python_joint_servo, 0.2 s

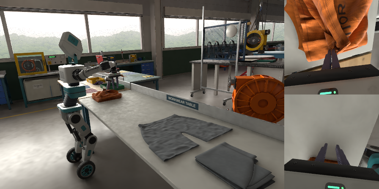R joints 123 59 -115 114 -74 86 -34, 407 -276 1000, 1 0 -100, -100 9 -1, 37. L joints 88 18 -99 54 103 -97 -58, 524 173 881, -30 4 -95, -95 6 31, 4. Torso joints 358. Base. Camera -547 -2021 1417, 58 77 -25, 79 -61 -5
right.servo_j([2.142, 1.033, -2.007, 1.997, -1.293, 1.507, -0.592])
right.gripper.move(0.037)
left.servo_j([1.544, 0.320, -1.732, 0.946, 1.798, -1.693, -1.020])
left.gripper.move(0.004)
torso.move(0.358)
base.move(0.000, 0.000, 0.000)

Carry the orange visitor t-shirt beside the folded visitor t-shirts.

left.servo_j([1.539, 0.312, -1.732, 0.932, 1.794, -1.694, -1.040])
left.gripper.move(0.000)
